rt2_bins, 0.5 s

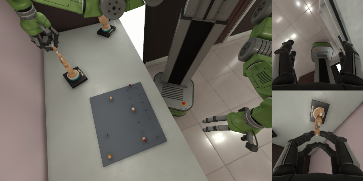R 395 -723 239, -7 -15 -99, 93 -36 -1, 10, tips 19 -14 146, 18 12 146, -18 5 145, -18 -6 145. L 561 106 102, 0 0 -100, 0 -100 0, 126, tips 18 74 147, 18 -74 147, -18 -74 147, -18 74 147. Base. Camera 752 -218 638, -47 -13 -87, -24 97 -1

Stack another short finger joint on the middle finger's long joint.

0 131 129 107 129 129 127 255 128 128 128 128 128 128 128 128 128 128 128 128 128 128 128 128 128 128 0 128 128 128 128 128 128 128 128 128 128 128 128 128 128 128
